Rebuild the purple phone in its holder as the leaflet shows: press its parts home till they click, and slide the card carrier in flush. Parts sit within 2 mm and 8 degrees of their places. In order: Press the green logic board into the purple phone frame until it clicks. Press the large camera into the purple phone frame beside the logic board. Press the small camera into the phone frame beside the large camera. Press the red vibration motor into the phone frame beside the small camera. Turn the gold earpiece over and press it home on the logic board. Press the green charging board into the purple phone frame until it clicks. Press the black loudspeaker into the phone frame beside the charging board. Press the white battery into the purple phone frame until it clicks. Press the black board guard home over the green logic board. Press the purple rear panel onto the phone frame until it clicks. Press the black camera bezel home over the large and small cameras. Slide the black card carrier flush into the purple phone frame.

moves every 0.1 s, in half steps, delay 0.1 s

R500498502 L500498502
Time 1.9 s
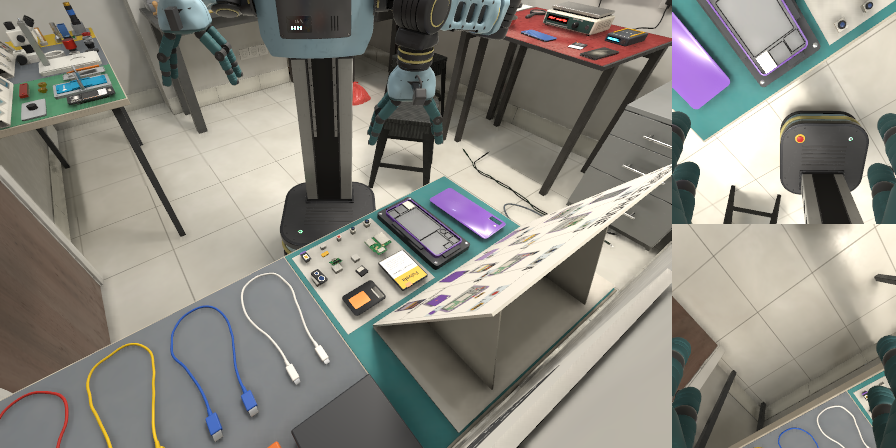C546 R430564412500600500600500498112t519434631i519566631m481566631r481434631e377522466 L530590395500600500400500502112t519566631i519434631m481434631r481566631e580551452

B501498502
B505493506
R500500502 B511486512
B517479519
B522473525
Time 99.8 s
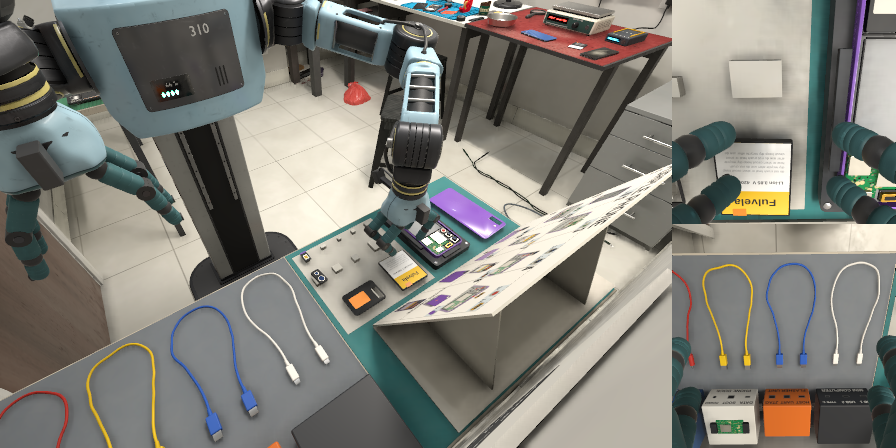C546 R434564307500600500583500556112t519434631i519566631m481566631r481434631e359522321 L526626352500600501584500554052t519534618i519465617m481466617r481534617e533562426

L501500456
L500502462
L501504472498502500500
L501508482
L500508490
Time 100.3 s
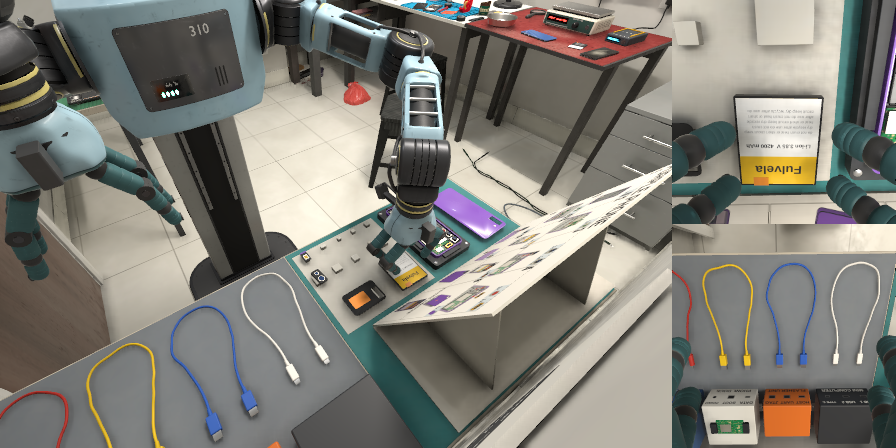C546 R434564307500600500583500556112t519434631i519566631m481566631r481434631e359522321 L526626343500600501585500553052t519534617i519465617m481466617r481534617e529563419

hold
hold
hold
L500508502
L499518504
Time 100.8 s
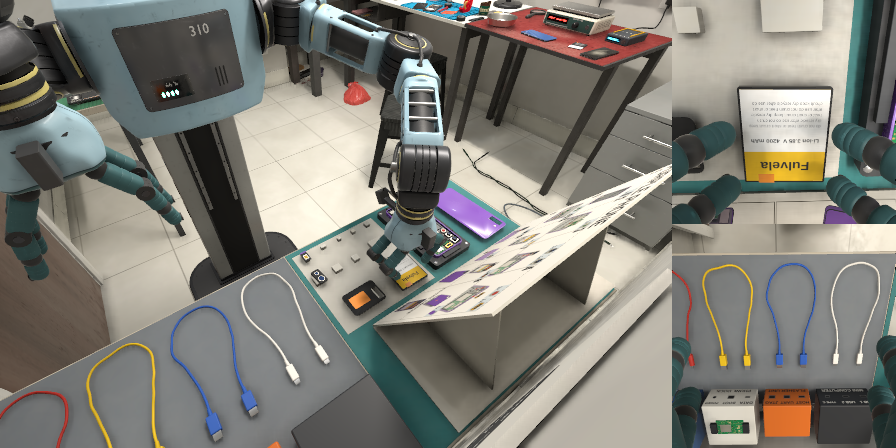C546 R434564307500600500583500556112t519434631i519566631m481566631r481434631e359522321 L526628342500600500585500553052t519534617i519465617m481466617r481534617e529563418

L499526504
L499526504
L500520502
L500512502
L498506502
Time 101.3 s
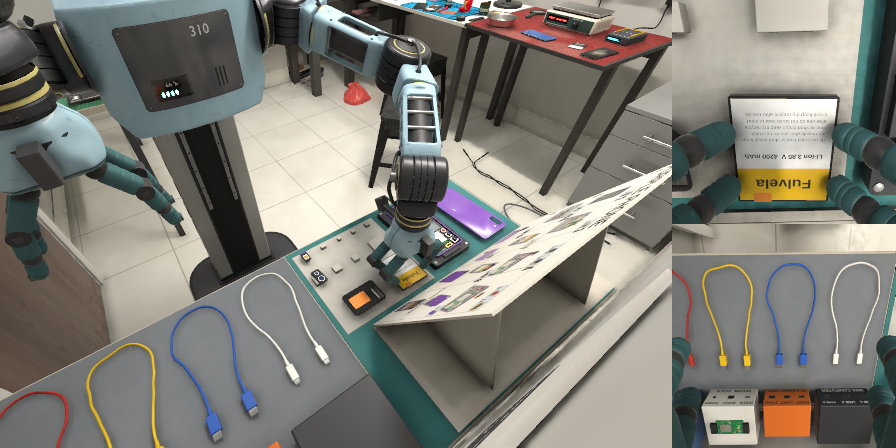C546 R434564307500600500583500556112t519434631i519566631m481566631r481434631e359522321 L526632342500600500585500553052t519534617i519465617m481466617r481534617e528565418

hold
Lt500494495i500507495m500506495r500493495
L500502502i500501500
Lt500495495m500506495
Lt500499500i500501500m500501500r500499500
Lt500498499i500506498m500506498r500496499
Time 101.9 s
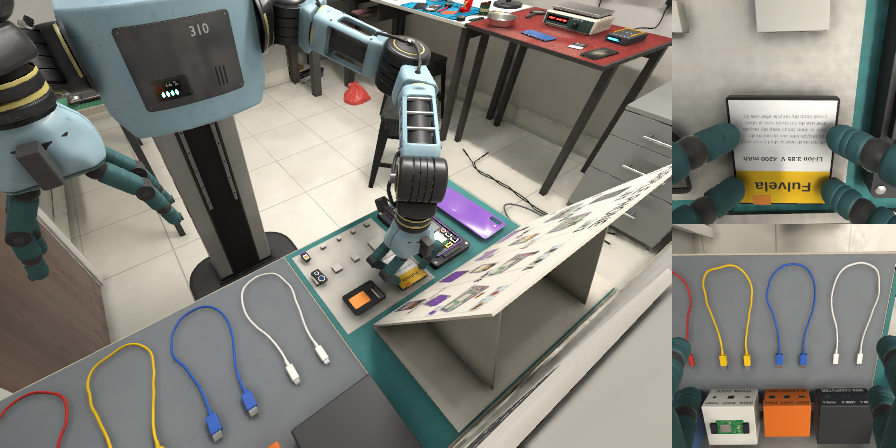C546 R434564307500600500583500556112t519434631i519566631m481566631r481434631e359522321 L526632342500600500585500553046t519530614i519468616m481468615r481530614e528565418

Lt500495499i500510496m500510496r500492498
Lt500493498i500512496m500512496r500490497
hold
Li500511496r500489496
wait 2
L500494502
L501486504
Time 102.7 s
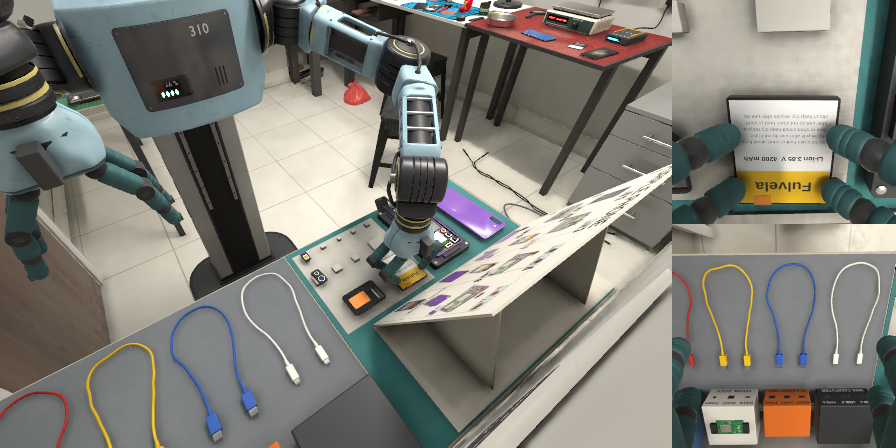C546 R434564307500600500583500556112t519434631i519566631m481566631r481434631e359522321 L526632342500600500585500553045t519530614i519469615m481469615r481531614e528565418

L506474515
L511466532500498500500
L523468559
L533474583
L542484602500498500500
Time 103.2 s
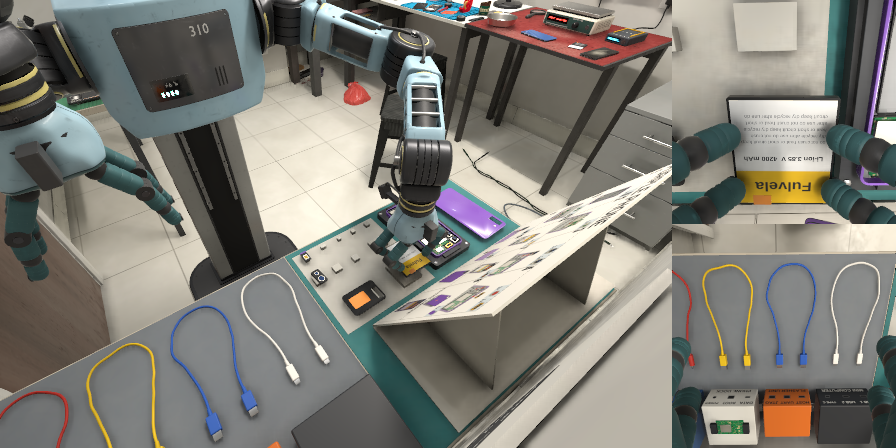C546 R434564307500600500583500556112t519434631i519566631m481566631r481434631e359522321 L530627350500600500585500553045t519530614i519469615m481469615r481531614e533563427

L546492611
L541500604
L536506587502498500500
L524512561
L514516537
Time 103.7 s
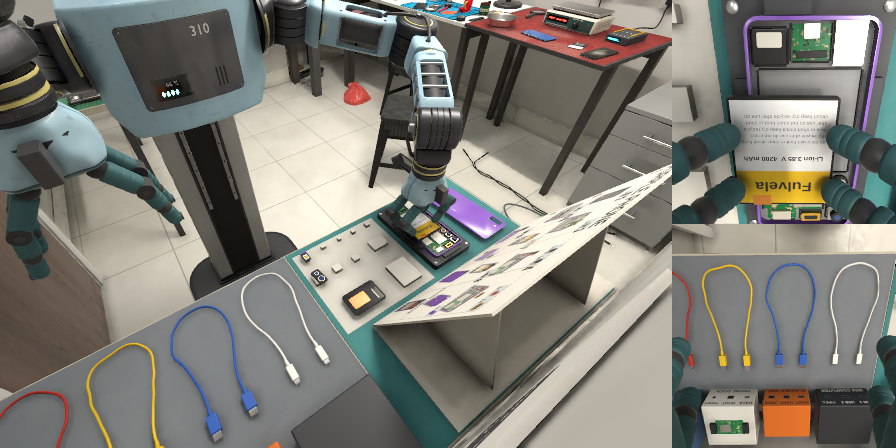C546 R434564307500600500583500556112t519434631i519566631m481566631r481434631e359522321 L538627370500600500584500554045t519530614i519469615m481469615r481531614e537561446

L505512517
hold
L499502504
hold
hold
hold
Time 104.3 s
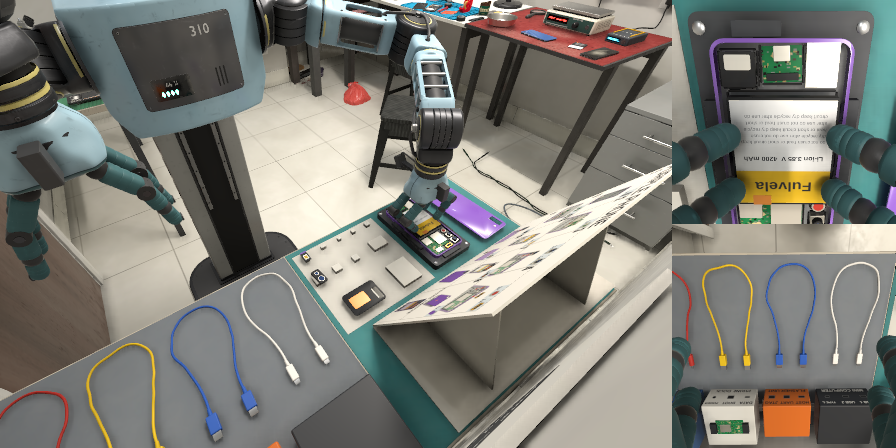C546 R434564307500600500583500556112t519434631i519566631m481566631r481434631e359522321 L539629372500600500584500555045t519530614i519469615m481469615r481531614e537561448

L498502500
L498504500
L498506502
L498508502
L500510502
L500514502
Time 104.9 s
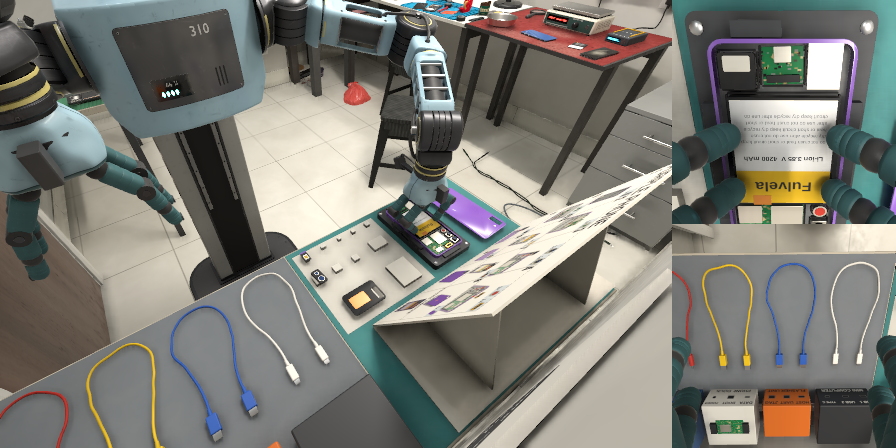C546 R434564307500600500583500556112t519434631i519566631m481566631r481434631e359522321 L539630372500600500584500555045t519530614i519469615m481469615r481531614e537562447

L500520502
L500526502
L500526502
hold
L500516502
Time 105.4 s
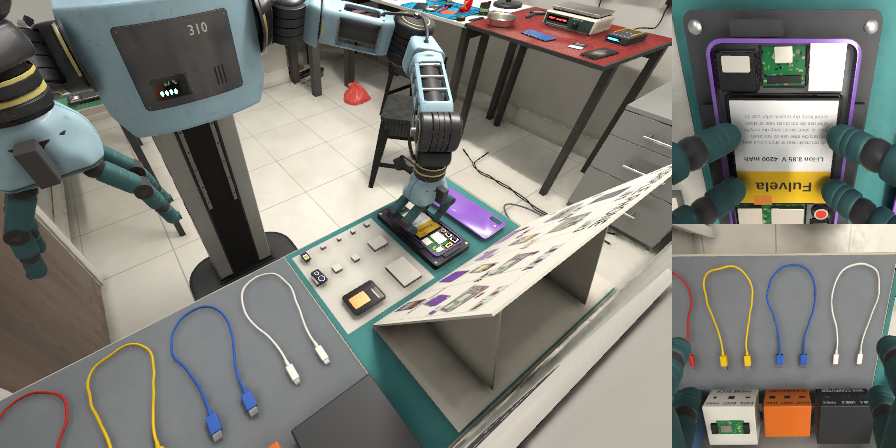C546 R433564307500600500583500556112t519434631i519566631m481566631r481434631e360522321 L539630372500600500584500555045t519531614i519469615m481469615r481531615e537562447

L500508502
L500502502
L500500502t500494498i500508498m500508497r500492497
L500498502t500498499i500503499m500503499r500497499
Lt500502501i500498501m500498501r500502501
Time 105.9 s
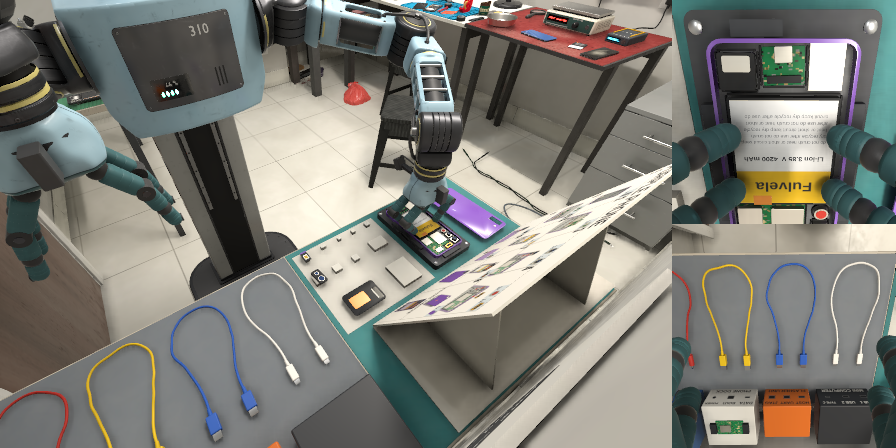C546 R434564307500600500583500556112t519434631i519566631m481566631r481434631e360522321 L539630372500600500584500555045t519531614i519469615m481469615r481531615e537562447

Lt500504503i500496503m500496503r500504503
hold
Li500497502m500497502
hold
L500500502i500498501
